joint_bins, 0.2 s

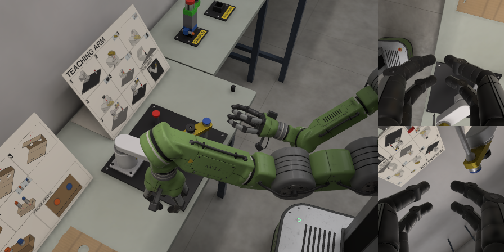R joints -36 -38 61 35 21 65 -108, 519 -40 158, 97 7 24, -19 83 52, 29, tips 18 -24 146, 18 22 145, -18 23 145, -18 -22 145. L joints 17 32 34 51 70 -160 -126, 606 356 239, 0 1 -100, 100 1 0, 11, tips 19 12 146, 18 -16 146, -18 -14 146, -18 15 146. Torso joints 834. Base. Camera 417 774 1155, 18 -58 -80, -95 -30 0

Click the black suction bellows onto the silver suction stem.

134 117 128 138 145 129 181 74 128 122 130 128 136 130 128 135 130 128 120 130 128 128 129 128 128 128 128 7 128 125 128 128 130 128 128 131 128 128 126 128 128 128 128 128
